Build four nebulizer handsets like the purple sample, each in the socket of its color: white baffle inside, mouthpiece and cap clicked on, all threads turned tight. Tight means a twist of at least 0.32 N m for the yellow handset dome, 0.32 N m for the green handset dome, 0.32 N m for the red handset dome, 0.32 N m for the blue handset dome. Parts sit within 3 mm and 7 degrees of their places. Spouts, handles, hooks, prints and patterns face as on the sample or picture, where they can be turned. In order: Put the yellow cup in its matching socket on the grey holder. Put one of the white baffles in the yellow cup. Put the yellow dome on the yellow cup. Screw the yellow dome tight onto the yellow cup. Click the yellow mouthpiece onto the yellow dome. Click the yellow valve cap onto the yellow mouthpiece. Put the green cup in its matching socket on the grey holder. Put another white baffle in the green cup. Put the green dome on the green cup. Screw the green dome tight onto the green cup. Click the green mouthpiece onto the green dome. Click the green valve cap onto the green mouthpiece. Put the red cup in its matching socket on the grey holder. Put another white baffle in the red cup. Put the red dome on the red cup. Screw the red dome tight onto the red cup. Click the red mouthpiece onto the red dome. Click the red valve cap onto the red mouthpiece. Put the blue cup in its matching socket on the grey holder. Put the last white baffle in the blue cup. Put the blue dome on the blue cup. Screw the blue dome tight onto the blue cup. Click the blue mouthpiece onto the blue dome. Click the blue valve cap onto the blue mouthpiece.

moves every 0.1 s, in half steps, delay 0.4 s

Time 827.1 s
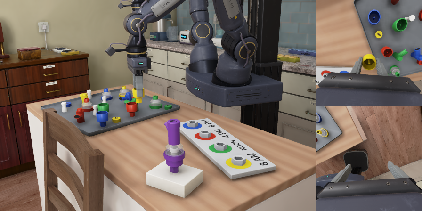C517 R470549686500600500474500597110e541467711 L480580526500600500474500597038e543479546

L567496415
L566496418
L568496414
L565498417
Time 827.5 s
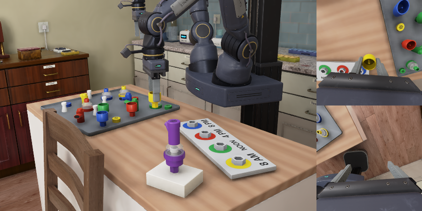C517 R470549686500600500474500597110e541467711 L495579507500600500474500597038e551478542

L565500419
L565500419
L565502419
L566504418
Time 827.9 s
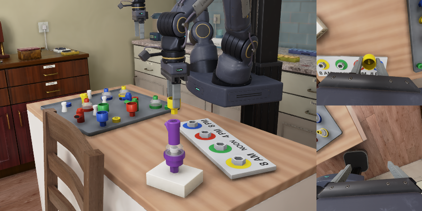C517 R470549686500600500474500597110e541467711 L509579488500600500474499597038e556480537

L565504417
L565506419
L566512418
L564516422
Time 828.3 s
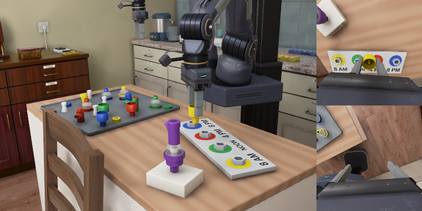C517 R470549686500600500474500597110e541467711 L523579470500600501474499597038e558485530

L558522430
L547528443
L530530463
L515524484
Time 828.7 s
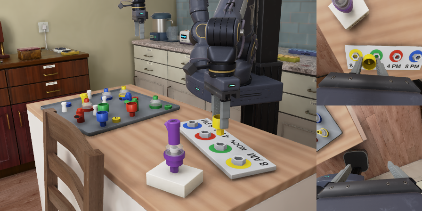C517 R470549686500600500474500597110e541467711 L537582452500600501474499597038e560494521

L505512496
L503502500
hold
hold
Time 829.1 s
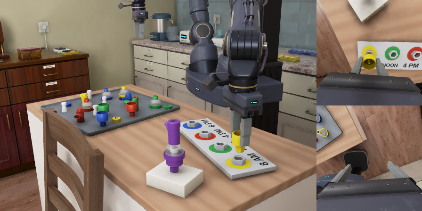C517 R470549686500600500474500597110e541467711 L544589443500600501474499597038e561503514

hold
hold
L501496504
L499496506
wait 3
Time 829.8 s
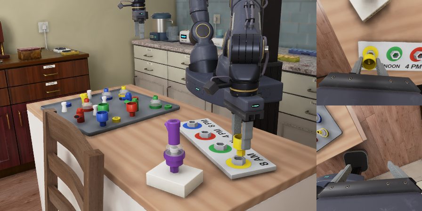C517 R470549686500600500474500597110e541467711 L544589443500600500474500597038e561503514

L501506504
L499516506
L498518504
L500512503500502500500
L501506502500520500500
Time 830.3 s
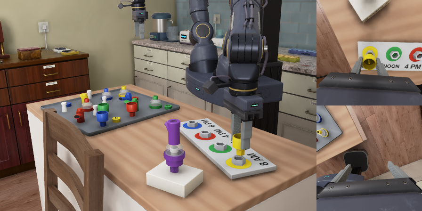C517 R470549686500600500474500597110e541467711 L544589443500600500474500597038e561503514

L501504502500538500500
L503504500500546500500
L503504500500550500500
L503504500498552501500
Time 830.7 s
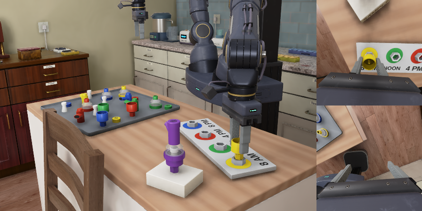C517 R470549686500600500474500597110e541467711 L543592443500600500476500597038e561504514

L503504500498550501500
L503504500499550498500
L503502500499552498500
L503502500500552500500
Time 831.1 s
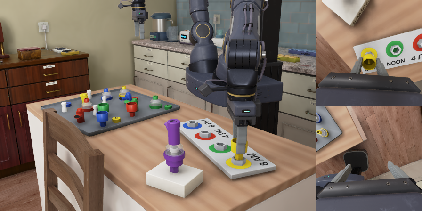C517 R470549686500600500474500597110e541467711 L543592443500600501511499599038e562505513

L503500500498548501500
L503498500498540501497
L503498498500530500500
L502506499499506498500
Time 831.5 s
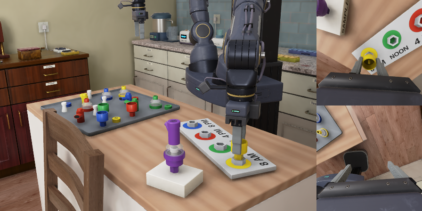C517 R470549686500600500474500597110e541467711 L543593444500600501548499588038e564505513

L502514499497488500500
L502512499498486501500
hold
hold
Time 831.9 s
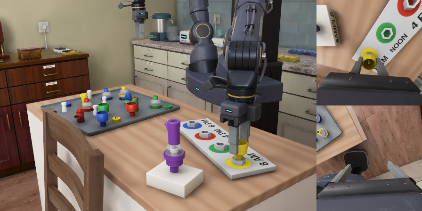C517 R470549686500600500474500597110e541467711 L543593444500600501568499573039e565505513

hold
hold
L501498502499500498512
hold
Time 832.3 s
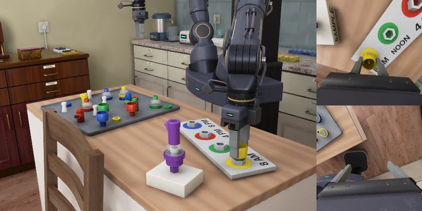C517 R470549686500600500474500597110e541467711 L543595443500600501563500578039e565506512

hold
hold
hold
hold
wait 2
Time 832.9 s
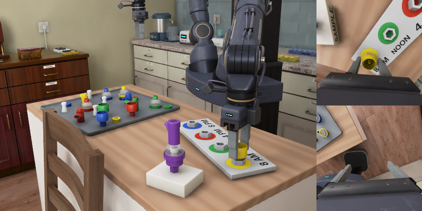C517 R470549686500600500474500597110e541467711 L543595443501600500563499578051e564506512

L501478502
L498458504
L484442519
L469436535
L451444554
L437460569
L430472574
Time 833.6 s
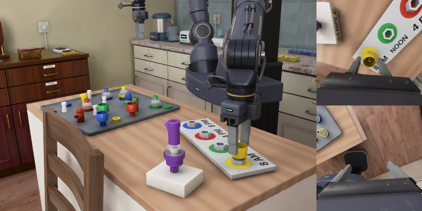C517 R470549686500600500474500597110e541467711 L543590444501600500563500578051e564502515

L429480575
L427486576501500502500
L427488576
L427490579
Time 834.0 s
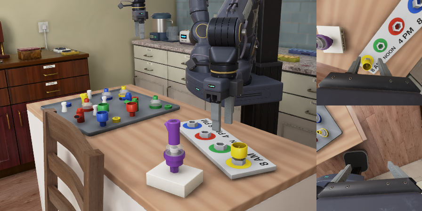C517 R470549686500600500474500597110e541467711 L531579456501600500563500578051e561491523

L428492578
L429496575
L427496576
L429496575
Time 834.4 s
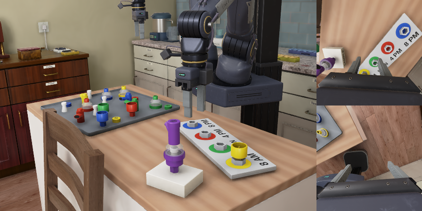C517 R470549686500600500474500597110e541467711 L514576473500600500562500578051e558485530

L427498576
L427500576e469504508
L426502578
L427502576
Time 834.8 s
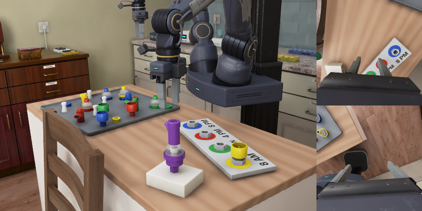C517 R470549686500600500474500597110e541467711 L498576490500600500563500578051e552483534

L429500575
L427502576
L427504576
L429506575
